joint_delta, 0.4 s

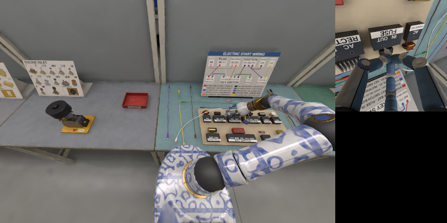R joints 79 53 45 93 -6 52 -101, 460 -277 108, 28 44 -86, 45 73 52, 0, tips 0 -7 147, 8 4 143, -7 3 144. Torso joints 575. Base. Head 0 55. Camera 12 151 769, 57 0 -82, 0 -100 0

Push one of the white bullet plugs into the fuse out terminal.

R497506496505499487503499t500505498i490497494m512495492 B500500500
